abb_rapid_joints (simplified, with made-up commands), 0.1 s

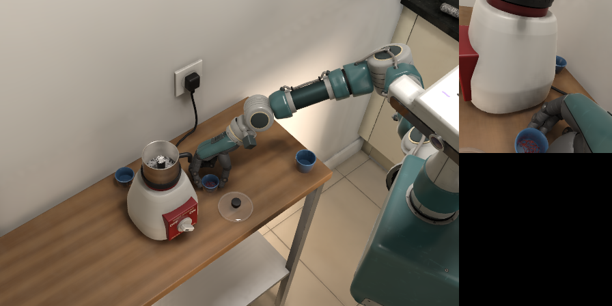R joints 52 63 -81 95 90 -27 5, 508 -190 881, -15 34 -93, 92 39 -1, 37, tips 15 19 125, 24 71 125, 7 70 126, -10 41 66, -22 39 59. Torso joints 796. Base. Camera 151 585 2074, 23 -58 -78, -89 -45 6
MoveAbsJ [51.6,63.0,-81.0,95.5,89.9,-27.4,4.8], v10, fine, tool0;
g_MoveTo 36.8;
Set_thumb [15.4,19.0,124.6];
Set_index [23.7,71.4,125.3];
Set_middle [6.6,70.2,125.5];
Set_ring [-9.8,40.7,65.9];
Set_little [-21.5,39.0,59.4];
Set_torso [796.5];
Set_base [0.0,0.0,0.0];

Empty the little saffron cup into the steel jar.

g_MoveTo 20.0;
Set_thumb [16.4,35.0,121.6];
Set_index [22.7,64.4,124.3];
Set_middle [5.7,63.9,122.8];
Set_ring [-9.8,40.6,63.1];
Set_little [-20.5,39.0,56.5];
